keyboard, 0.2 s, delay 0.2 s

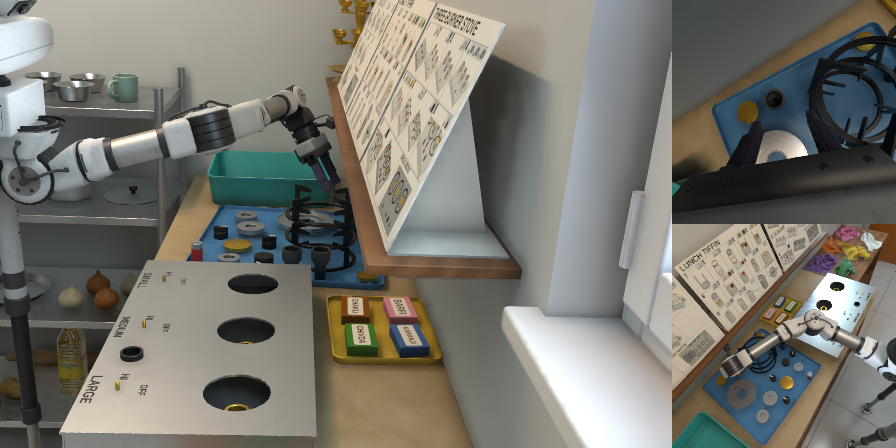R 13 516 1781, 49 86 -16, -30 0 -95, 60. Base. Camera 667, 2 33 94, 100 -5 0

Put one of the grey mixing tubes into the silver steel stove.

> d5 f6 w1
